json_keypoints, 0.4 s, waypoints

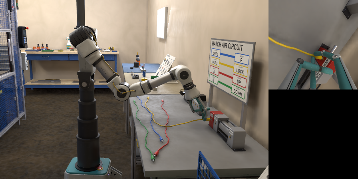R 729 -279 54, 45 6 -89, 89 11 45, 34, tips 0 53 154, 8 3 200, -8 3 200. Base. Camera 402 -1666 545, -5 97 -23, 100 5 1
{"arm": {"points": [675.6, -285.8, 161.5, 705.3, -281.7, 42.3, 753.0, -275.9, 66.5], "thumb": [0.0, 53.1, 153.8], "index": [7.7, 3.3, 199.6], "middle": [-7.7, 3.1, 199.6]}, "base": [0.0, 0.0, 0.000]}

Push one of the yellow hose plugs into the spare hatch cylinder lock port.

{"arm": {"points": [678.2, -284.9, 151.6, 721.1, -279.1, 34.4, 776.5, -272.3, 75.5], "thumb": [0.0, 52.8, 154.6], "index": [-20.0, 0.0, 188.5], "middle": [20.1, 0.9, 188.5]}, "base": [0.0, 0.1, 0.000]}
